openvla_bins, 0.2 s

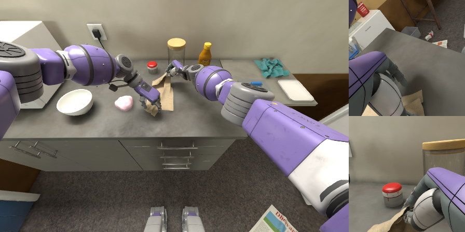R -46 -233 712, -69 24 68, -2 -95 32, 0, tips 9 45 121, 17 51 124, 6 45 63, -10 43 56. L -106 -36 616, 1 59 81, -95 -25 19, 38, tips 15 -10 124, 15 -81 125, 6 -44 74, -10 -40 66. Base. Head 0 54. Camera 1412, 0 -58 -81

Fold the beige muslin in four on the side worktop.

128 128 128 128 128 128 0 128 128 128 128 128 128 128 128 128 128 128 128 126 129 129 128 128 128 68 128 123 128 128 129 128 128 128 128 128 128 128 128 128 128 128 128
